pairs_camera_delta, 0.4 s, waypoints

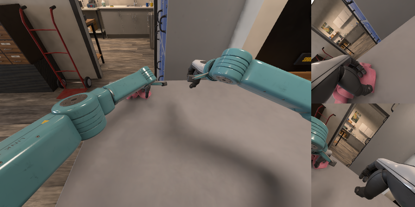R 151 -93 518, -10 46 88, 0 -89 46, 25, tips 15 27 124, 21 67 126, 5 67 125. L -58 -61 713, -3 65 76, 26 74 -62, 35, tips 15 -22 125, 21 -72 126, 4 -72 126. Base. Head 0 43. Camera 1284, 0 -73 -68

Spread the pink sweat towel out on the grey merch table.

R: position x=+0 y=+0 z=+0 grip=-1 thumb thumb_x=+0 thumb_y=+0 thumb_z=+0 middle middle_x=+0 middle_y=+1 middle_z=+0 | L: position x=+0 y=+5 z=+4 rotation rx=+1.1 ry=+0.0 rz=+0.4 grip=+1 thumb thumb_x=+0 thumb_y=+0 thumb_z=+0 index index_x=+0 index_y=+0 index_z=+0 middle middle_x=-1 middle_y=+0 middle_z=+0
